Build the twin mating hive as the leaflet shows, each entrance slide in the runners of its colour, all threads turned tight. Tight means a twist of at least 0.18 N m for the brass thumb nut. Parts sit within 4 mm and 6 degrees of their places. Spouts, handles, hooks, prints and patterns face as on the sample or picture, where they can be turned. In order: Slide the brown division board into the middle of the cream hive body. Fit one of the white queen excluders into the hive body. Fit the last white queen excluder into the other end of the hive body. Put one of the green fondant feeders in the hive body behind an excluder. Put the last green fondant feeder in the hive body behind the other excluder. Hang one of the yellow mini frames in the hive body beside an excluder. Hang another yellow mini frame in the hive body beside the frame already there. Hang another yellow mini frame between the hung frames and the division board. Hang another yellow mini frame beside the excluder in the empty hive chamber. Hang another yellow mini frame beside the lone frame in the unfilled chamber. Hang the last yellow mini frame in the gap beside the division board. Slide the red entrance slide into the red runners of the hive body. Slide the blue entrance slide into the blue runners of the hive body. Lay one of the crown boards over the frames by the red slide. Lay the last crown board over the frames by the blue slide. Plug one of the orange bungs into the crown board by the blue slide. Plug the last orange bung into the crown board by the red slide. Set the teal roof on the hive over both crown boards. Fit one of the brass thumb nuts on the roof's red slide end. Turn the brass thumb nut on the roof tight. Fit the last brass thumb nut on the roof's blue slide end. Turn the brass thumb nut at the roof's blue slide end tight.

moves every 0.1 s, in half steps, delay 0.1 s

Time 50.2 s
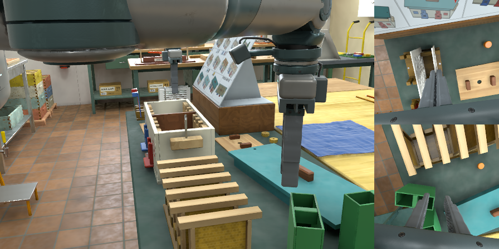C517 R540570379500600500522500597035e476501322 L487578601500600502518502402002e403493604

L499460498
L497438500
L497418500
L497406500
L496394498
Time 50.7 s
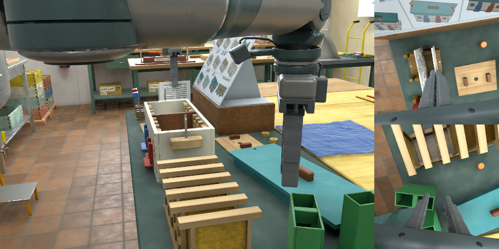C517 R540570379500600500522500597035e476501322 L487568601500600502518502402002e402488604

L496380495e502446489
L499374481e506442485
L500376460e513440480
L501392434e516446478
L502410409
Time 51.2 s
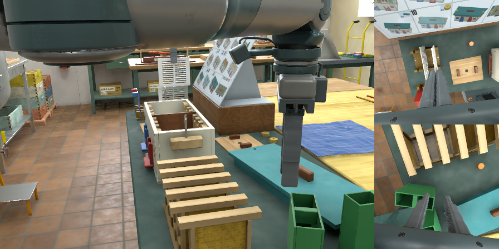C517 R540570379500600500522500597035e476501322 L487545598500600502518502402002e402479603

L503432390
L506448376
L505464372
L504476368
L504486368497500500500e545476464
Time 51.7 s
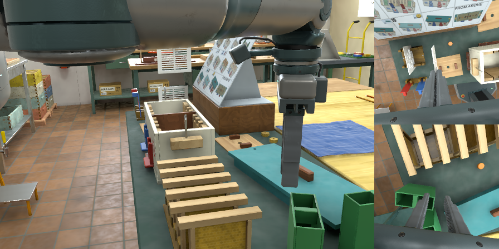C517 R540570379500600500522500597035e476501322 L489530573500600502518502402002e408468596

L506492366
L504494368
L506498366
L504500368
L504502368
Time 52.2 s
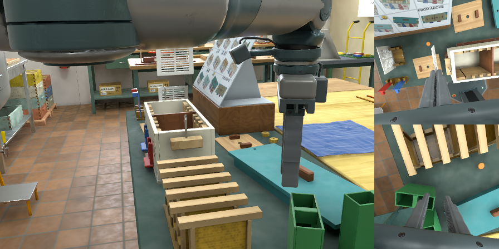C517 R540570379500600500522500597035e476501322 L490528547500600502518502402002e417464589

L504502368e562482436
L504502368497500500500e563482431
L504502368
L506500366
L504500368
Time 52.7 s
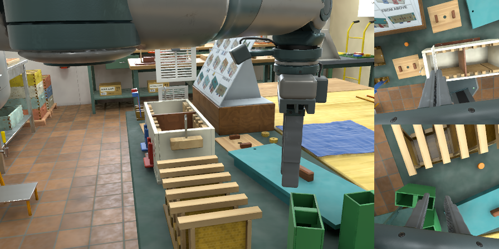C517 R540570379500600500522500597035e476501322 L492529518500600501518501402002e430460575

L504502368
L504502368
L504502368
L505504369e551494397
L505512369497500500500e550500396
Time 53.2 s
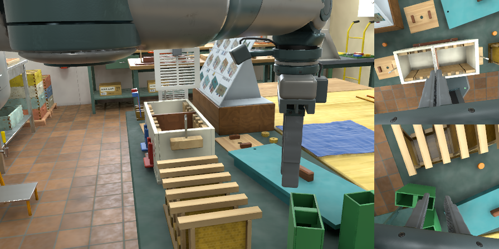C517 R540570379500600500522500597035e476501322 L493530489500600501518501402002e442458556

L504528380
L502550402
L500562433
L499556466
L498538487
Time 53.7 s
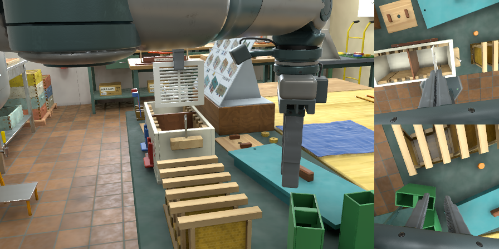C517 R540571379500600500522500597035e476501322 L495539464499600500518501402002e452462536

hold
hold
hold
hold
hold
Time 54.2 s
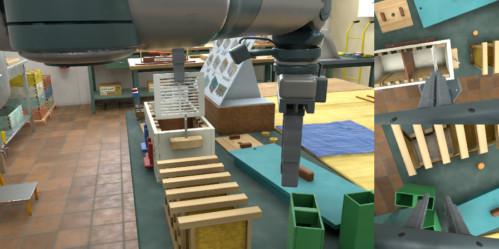C517 R540570379500600500522500597035e476501322 L495543463500600500518500402002e453463536

hold
hold
L496498505
hold
hold
hold
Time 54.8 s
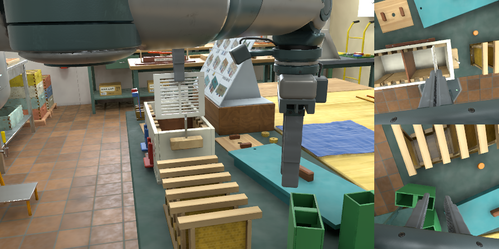C517 R540570379500600500522500597035e476501322 L495543463500600500518500402002e453463537

hold
L496506501
L496514501
L496522501
L498524501
L498526501
L498526501
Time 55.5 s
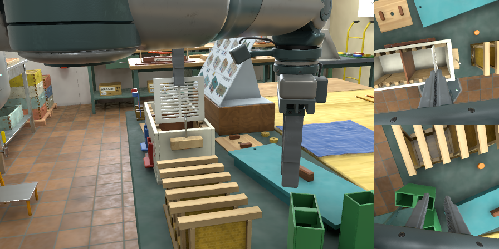C517 R540570379500600500522500597035e476501322 L495546463500600500518500402002e454465537

L496530501
L496538501
L496552501
L497564502
L497574502
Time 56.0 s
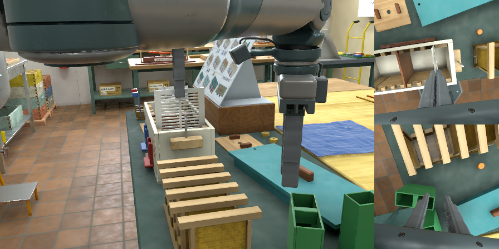C517 R540570379500600500522500597035e476501322 L495555463500600500518500402002e456471537

L498576501
L497574502
L497570500
L496558501
L497544500
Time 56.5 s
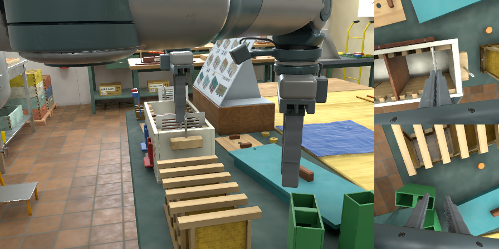C517 R540570379500600500522500597035e476501322 L495572463499600500518500402002e458480536

L497530502
L497520502
L497512502
hold
hold
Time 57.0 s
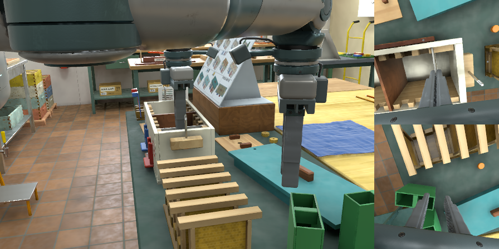C517 R540570379500600500522500597035e476501322 L495577463500600500518500402002e459483536

L498500501500500500517
hold
hold
hold
L496494501
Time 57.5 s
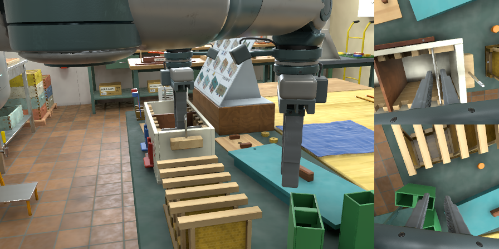C517 R540571379500600500522500597035e476501322 L495578463500600500518500402019e459483536

L496484501
L496470501
L498448501
L496428505e490454500
L496414528e481446521
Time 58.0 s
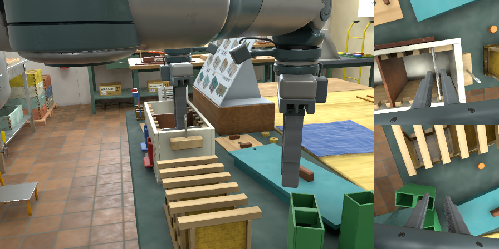C517 R540570379500600500522500597035e476501322 L495574463500600500518500402019e458481536

L493414558
L491434592
L490458617501500502506
L488480631
L489490633
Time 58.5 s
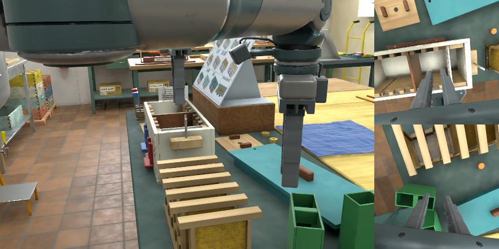C517 R540570379500600500522500597035e476501322 L494558479500600500518500402025e450471552

L488496631
L488498631
L487498634502500499500
L487496634e439506582
L487496634e437506576
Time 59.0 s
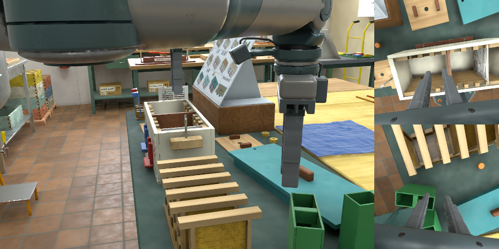C517 R540570379500600500522500597035e476501322 L492558504500600500518500402025e440472569

L489496633e438506568
L488498631
L488496631
L489496633503500500500
L489496633
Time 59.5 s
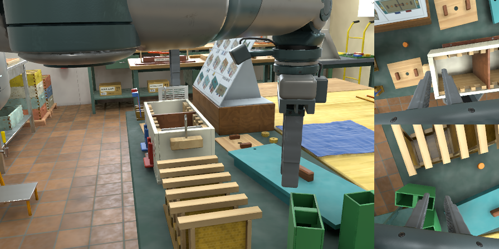C517 R540570379500600500522500597035e476501322 L490557536500600500518500402025e422474588

L489498633
L486498632
L486498632e450512537
L486496632
L489496633
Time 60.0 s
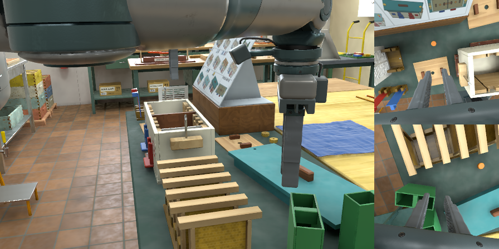C517 R540570379500600500522500597035e476501322 L488557561500600501518501402025e412477597

L489496633
L489498633
L488498631
L488506631503500500500
L490516624e493520508
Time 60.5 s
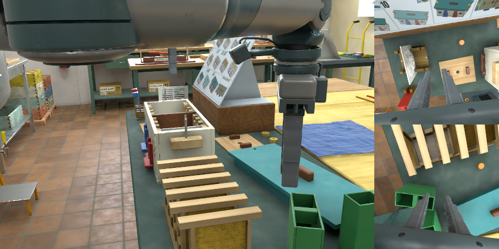C517 R540570379500600500522500597035e476501322 L486556593500600501518501402025e401481604

L491538606e501524504
L494558582e507530502
L494560549
L495548524
L496526505
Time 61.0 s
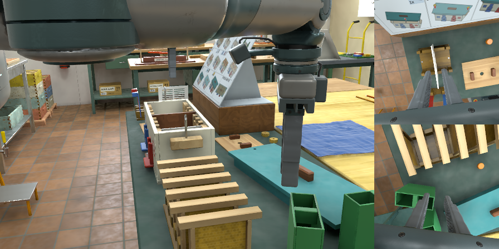C517 R540570379500600500522500597035e476501322 L485566612499600502518502402025e401486605

L497510500
hold
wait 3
L499498498
L498498497
hold
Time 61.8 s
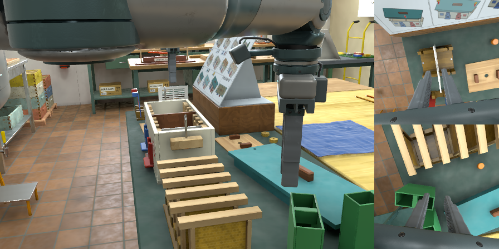C517 R540570379500600500522500597035e476501322 L485569612499600502518502402025e401487605

hold
hold
L500508500
L500518500
L500536500500498500500
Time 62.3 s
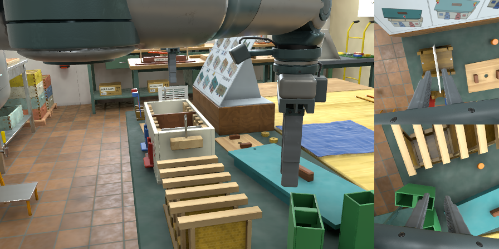C517 R540570379500600500522500597035e476501322 L485569612499600502518502402025e401487605

L499544498
L497544500
L497534500
L497518500
hold
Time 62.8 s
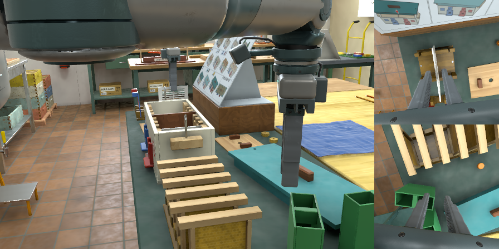C517 R540570379500600500522500597035e476501322 L485578612499600502519502402025e402491605

hold
hold
L498498501500500500475
hold
hold
hold
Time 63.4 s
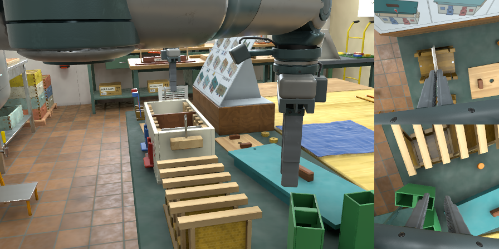C517 R540570379500600500522500597035e476501322 L485578612499600502519502402002e402492605

L499492498
L499480498
L499458498
L497438500
L497420492
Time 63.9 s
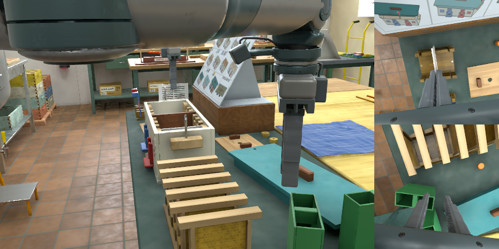C517 R540570379500600500522500597035e476501322 L485573612499600502519502402002e401490605

L496410481
L497410455e501454492
L496416424e504454489
L497426398498500501500e508456487
L497434382e511458484
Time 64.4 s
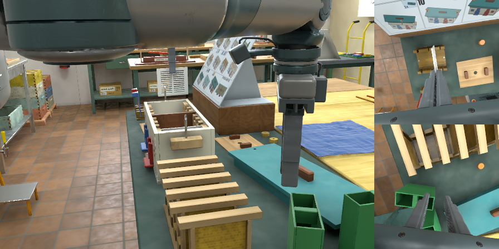C517 R540570379500600500522500597035e476501322 L485555601500600502519502402002e400480604

L497440378
L497444375497500500500
L496444376
L497444375
L496442376
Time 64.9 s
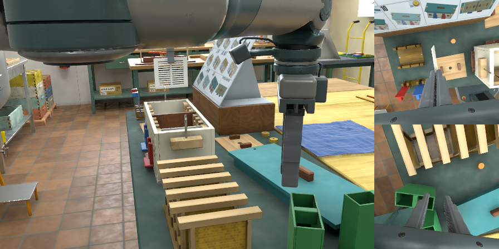C517 R540570379500600500522500597035e476501322 L485543574500600502519502402002e404472600

L496442376e540458463
L496444376e543456458
L497444375e545454454
L496448374497502500500e547458450
L496454374e550460446
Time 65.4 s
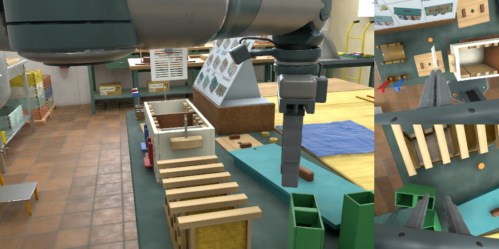C517 R540570379500600500522500597035e476501322 L485532550500600502519502402002e410464593

L495474372e554470445
L496500374e558482444
L496536391e560502453
L496570421e552524469
L497578455e538534484
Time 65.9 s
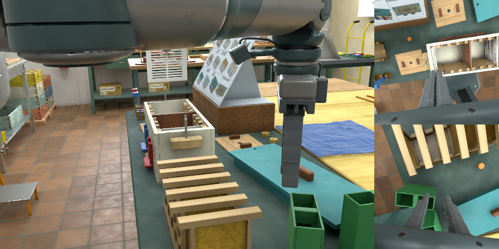C517 R540570379500600500522500597035e476501322 L484533522500600501518501402002e423458581

L496568481497500500500e525534497
L496542495e514524499
L496520498
L497506500
hold
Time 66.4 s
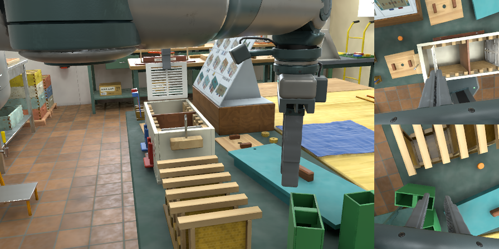C517 R540570379500600500522500597035e476501322 L484543519500600500518500402002e426463580

hold
hold
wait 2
L495498504
hold
L495498504
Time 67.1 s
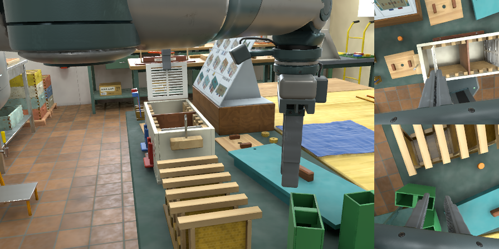C517 R540570379500600500522500597035e476501322 L484543519500600500518500402002e426463581

hold
L497498502
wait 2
L498506501
L498516501
L498524501
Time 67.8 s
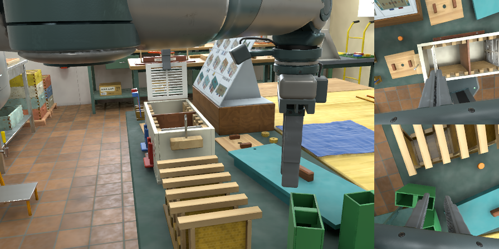C517 R540570379500600500522500597035e476501322 L484543520500600500518500402002e426463581

L498528501
L497530500
L496532501
L496544501500500500500
L497558502
